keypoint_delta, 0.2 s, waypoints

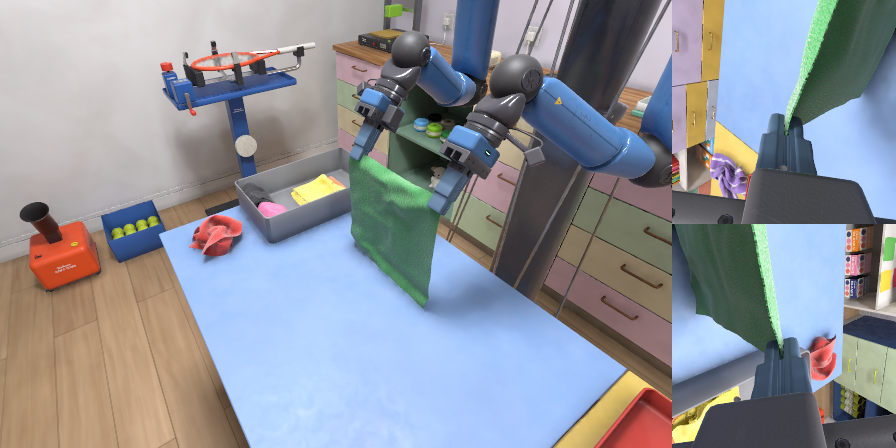R 36 359 692, -47 79 -39, -60 -61 -51, 2. L 162 359 505, -50 79 -36, 63 62 47, 2. Base. Camera 607, -2 62 79, 100 3 0

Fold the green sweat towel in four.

R445532463518513513521522516 L446532463518512512521521515 B500500500
